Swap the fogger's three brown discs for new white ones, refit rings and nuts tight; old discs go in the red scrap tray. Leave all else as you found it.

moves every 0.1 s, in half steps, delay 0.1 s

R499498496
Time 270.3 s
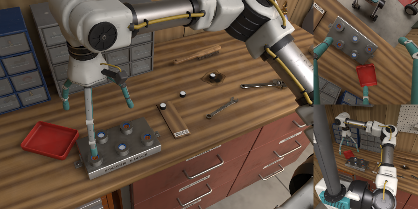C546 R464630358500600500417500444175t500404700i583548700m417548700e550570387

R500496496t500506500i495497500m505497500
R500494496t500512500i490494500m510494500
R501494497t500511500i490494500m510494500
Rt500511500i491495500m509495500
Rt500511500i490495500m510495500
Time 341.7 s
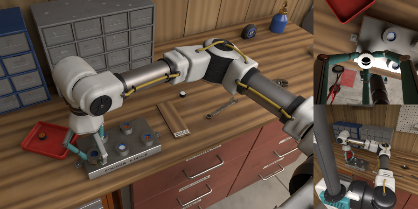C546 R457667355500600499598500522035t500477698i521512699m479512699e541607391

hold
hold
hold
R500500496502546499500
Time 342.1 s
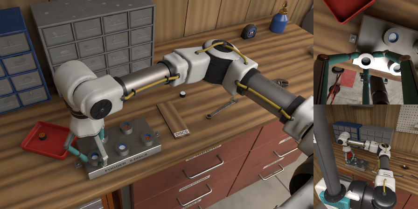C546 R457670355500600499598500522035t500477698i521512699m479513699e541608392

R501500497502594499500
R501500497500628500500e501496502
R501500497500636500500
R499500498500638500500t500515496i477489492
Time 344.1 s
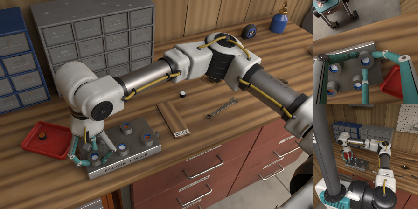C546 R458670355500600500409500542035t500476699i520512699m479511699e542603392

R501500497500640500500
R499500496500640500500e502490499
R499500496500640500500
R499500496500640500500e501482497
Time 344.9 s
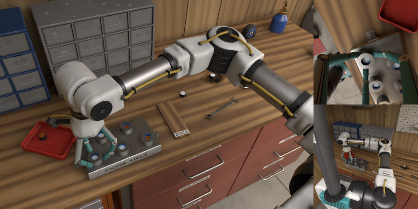C546 R458670355500600500545500589035t500476699i521512699m480512699e542598391

hold
hold
R501500497500496500500t500512497i483491494m516489494
R501500497500486500500t500504499i494497498m506496498
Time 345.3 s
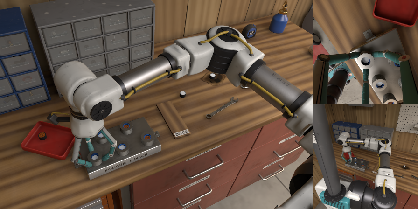C546 R458670355500600500551500586035t500476699i521512699m479512699e542598391

R501500497500444500500t500499500i501500500m499500500
R499500498500400500500t500499500i501500500m499501500
R499500498500368500500t500499500i501500500m499501500e498512501
R499498496500356500500t500498500i501500500m498502500
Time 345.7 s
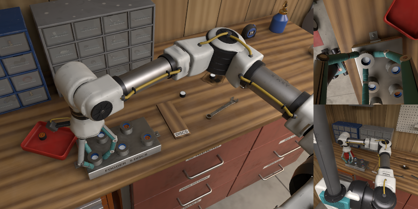C546 R458671355500600500516500599039t500474699i523513699m477513699e542599391

R500498496500354500500t500498500
R500498496500354500500i502501500
R499498498500354500500m499501500e501514502
R499498498500354500500t500499500
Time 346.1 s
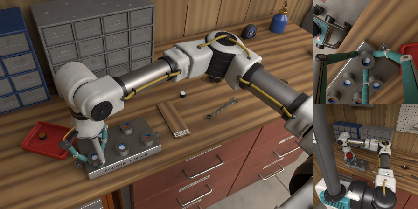C546 R458671355500600500434500576043t500472699i524514699m476514699e542602392

R499498498500354500500
R499498498500354500500t500499501i501500500e501514502
R499498498500354500500
R499498498500354500500e500506500
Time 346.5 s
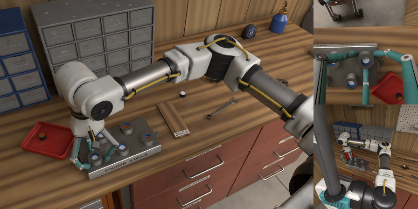C546 R458671355500600500400500497045t500471699i525514699m475515699e542604392

R500498496500354500500
R499498496500354500500
R500498496500354500500
R499498498500354500500e500506500
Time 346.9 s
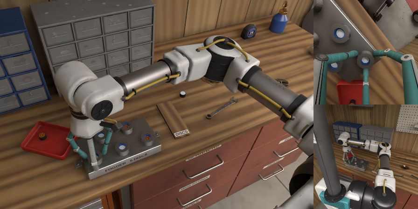C546 R458670355500600499438500421046t500471700i525514699m475515699e542605392

R501498497501354502500
R499498498501354502500
R500498496500352500500
R499498498502352499500e497504497
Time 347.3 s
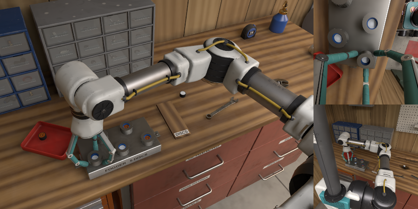C546 R458670355500600499522499402046t500471700i525514699m475515699e542606392

R499498496502354499500
R499498498501362502500t500503500i498499500m502498500
R501500497500396500500t500506500i496498500m504497500
R499500498500436500500i496498500
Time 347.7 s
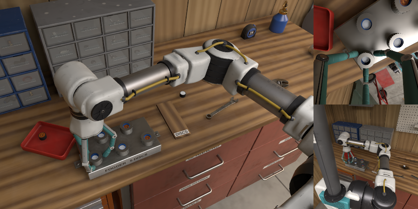C546 R457670355500600500588500453042t500473700i524514699m476514699e541607392

R501498497500470500500t500501500i496498500m504498500
R500498496t500502499i499499500m501500500
Rt500509497i491494497m509496497
R499498498500510500500t500516495i483489494m517491494
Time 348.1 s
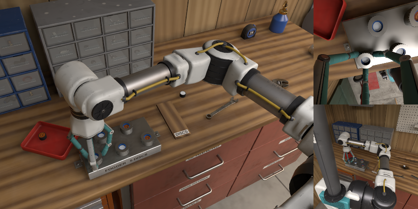C546 R458670355500600500596500471038t500475700i522513700m478512700e541608392

R499498496500552500500t500520494i477486492m523488492e500492500
R501498497500598500500i478486492
R501498497502630499500t500518495m520487493
R501498497502642499500
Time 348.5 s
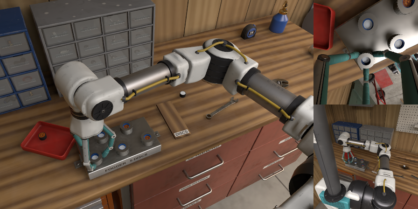C546 R457670355500600500579500439035t500476699i521512699m480512699e542607392

R501498497500644500500e500494500
R501498497500646500500
R501498497500646500500
R500498496500646500500e499492498
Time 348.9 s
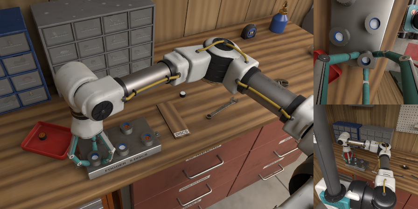C546 R458671355500600500505500400035t500476699i521512699m480512699e542606392

R500498496500646500500
R500498496500646500500
R500498496500646500500e500494500
R500498496500646500500
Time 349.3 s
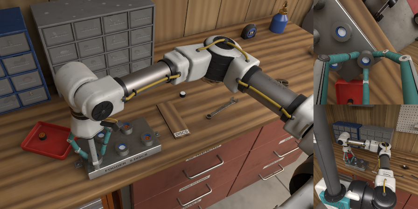C546 R458671355500600500426500433035t500476699i521512699m480512699e542605392

R500498496500646500500
R500498496500646500500e499490498
R499498496500646500500i478485492m520486492
R499498496500646500500
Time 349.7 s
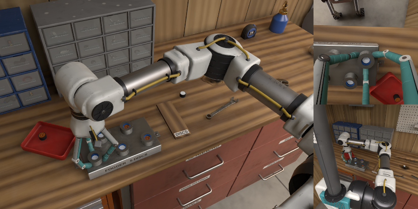C546 R458671355500600500401500514035t500477699i521513699m480512699e542604392

R499498496500646500500e499490498
R499498496500646500500
R499498496500646500500
R499498496500646500500e502488499
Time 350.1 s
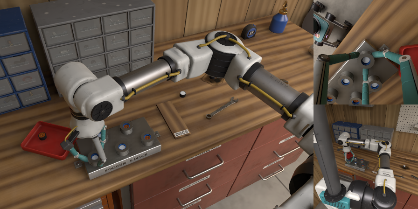C546 R458671355500600500448500585035t500477699i521512699m479512699e542601392

R499498496500646500500
R499498496500640500500
R499498496500598500500
R499498498500552500500
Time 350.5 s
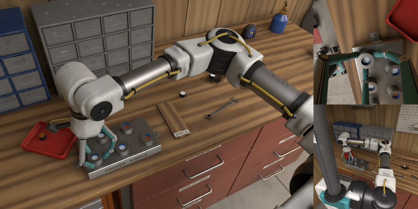C546 R458671355500600500530500595035t500477699i521512699m479512699e542599391

hold
hold
hold
R499498496500496500500t500513497i484488494m516490495
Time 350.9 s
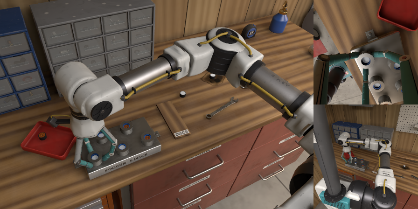C546 R458671355500600500543500590035t500477699i521512699m480512699e542599391

R499498496500486500500t500505499i494496499m505497499
R499498496500446500500t500499500i501500500m499500500
R499498496500404500500t500499500i501500500m499501500e500504500
R501498497500372500500t500498500i502500500m500501500
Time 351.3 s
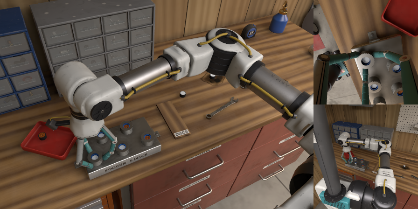C546 R457671355500600499526500597039t500475699i522514700m477512699e542599391

R501498497501360502500t500498500i502501500m500501500
R501498497500356500500t500498500m499501500
R499498498500356500500e498514501
R499498498500358500500t500499500i501500500
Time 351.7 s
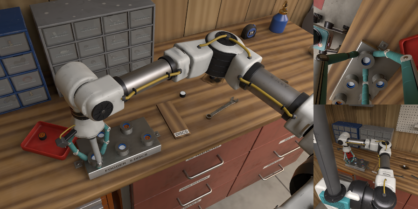C546 R458671355500600500446500584043t500473699i524514700m476513700e542601392

R499500498500358500500t500499500m499501500
R501500497500356500500t500499500i501500500e501512502
R499498498500356500500t500499500
R499496496501356502500
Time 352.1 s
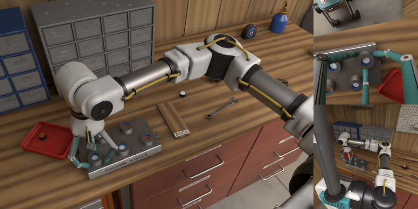C546 R458671355500600499401500513045t500471699i525514700m475514700e542604392

R499498496501358502500e497508499
R501498497500358500500
R501500497502356499500
R501500497502356499500
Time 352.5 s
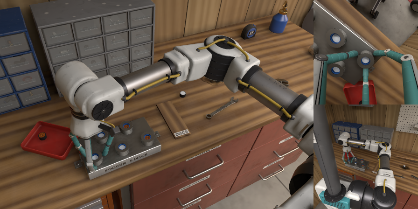C546 R458670355500600499425500433045t500471699i525514700m475514700e542605392

R499500496500356500500e497506499
R499498496500358500500
R499496496500358500500
R501498497500356500500
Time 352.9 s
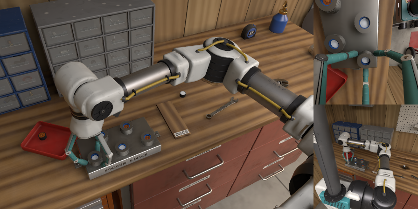C546 R458671355500600500502500400045t500471699i525514700m475514700e542606392

R499498498500356500500e500504500
R499498498501356502500
R499498498501364502500t500502500i497499500m503499500
R500498496500398500500t500504500i496497500m505498500
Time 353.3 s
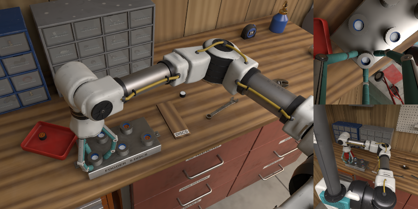C546 R458671355500600500578500437045t500471699i525514700m475514700e541607392

R501498497500438500500t500504500i496497500m505497500
R499498498500472500500t500504500i496497500m504497500
R499500498500488500500t500503499i495497498m505498498
Rt500510497i487491495m514494495
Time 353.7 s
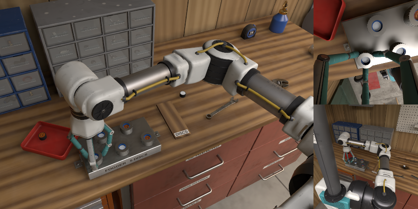C546 R458670355500600499595500470038t500475700i522513700m478512700e542608392

R499500496502510499500t500516495i479486492m522489492
R499498496502552499500t500517495i478485492m524488492e499494498
R499498498502598499500m523488492
R499498498500630500500i477486491m521487492
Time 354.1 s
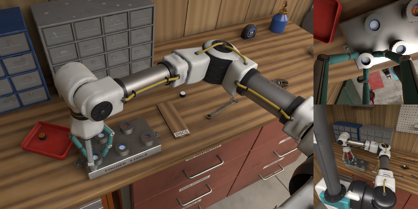C546 R458671355500600500590500456035t500476699i522512699m481512699e541608392

R501498497500642500500e503494501
R501498497500644500500
R501498497500646500500
R501498497500646500500
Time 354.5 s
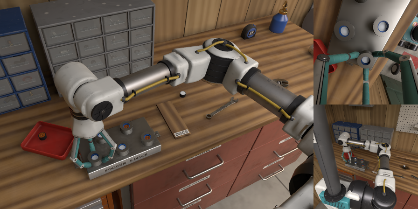C546 R457671355500600500527500404035t500476699i521512699m480512699e541607392

R501498497500646500500e500492500
R501498497500646500500
R501498497500646500500
R501498497500646500500e500494500
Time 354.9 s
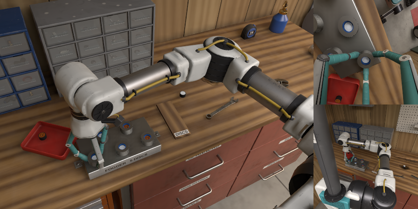C546 R457671355500600500443500418035t500476699i521512699m480512699e542606392

R500498496500646500500
R500498496500646500500
R500498496500646500500e499490498
R500498496500646500500
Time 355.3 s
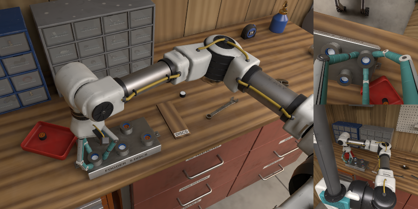C546 R458671355500600500400500492035t500476699i521512699m480512699e542605392

R500498496500646500500
R500498496500646500500e499490498
R499498496500646500500
R499498496500646500500
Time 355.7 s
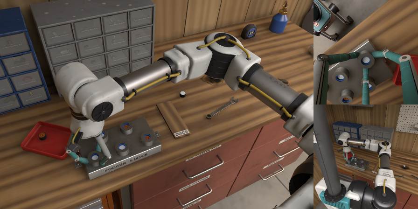C546 R458671356500600500430500572035t500476699i521512699m481512699e542603392

R499498496500646500500e502488499
R499498496500646500500
R499498496501638502500
R499498496501598502500
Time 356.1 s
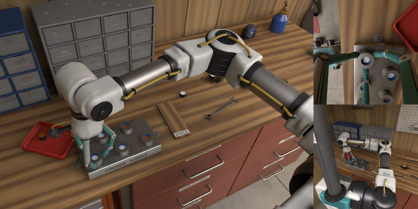C546 R458671355501600500511500599035t500476699i521512699m480512699e542600392

R499498496500552500500
hold
hold
hold
